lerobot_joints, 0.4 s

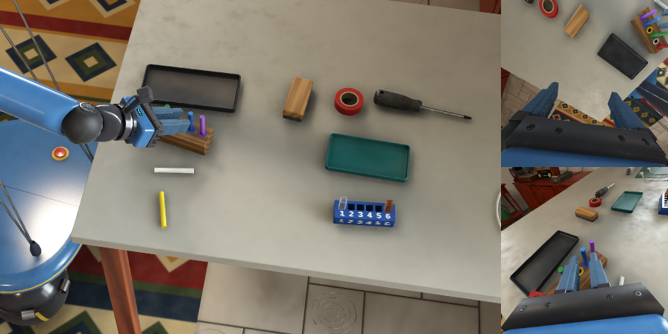R joints -1 -2 75 64 -43 97, 533 -68 82, 60 63 -50, 72 -69 0, 22. L joints 0 30 85 0 -114 123, 601 215 270, 2 0 -100, -84 -54 -1, 94. Torso joints 819. Camera 913 -1014 1424, -13 54 -83, 96 29 4
{"right_j1.pos": -1.4, "right_j2.pos": -1.8, "right_j3.pos": 74.7, "right_j4.pos": 64.2, "right_j5.pos": -42.7, "right_j6.pos": 96.7, "right_grip.pos": 23, "left_j1.pos": 0.0, "left_j2.pos": 30.0, "left_j3.pos": 85.5, "left_j4.pos": 0.3, "left_j5.pos": -114.2, "left_j6.pos": 122.7, "left_grip.pos": 100, "t1.pos": 818.8}

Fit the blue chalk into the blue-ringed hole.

{"right_j1.pos": 1.0, "right_j2.pos": -9.0, "right_j3.pos": 91.9, "right_j4.pos": 56.6, "right_j5.pos": -49.8, "right_j6.pos": 107.1, "right_grip.pos": 23, "left_j1.pos": 0.0, "left_j2.pos": 30.0, "left_j3.pos": 85.3, "left_j4.pos": 0.3, "left_j5.pos": -114.2, "left_j6.pos": 122.7, "left_grip.pos": 100, "t1.pos": 818.8}
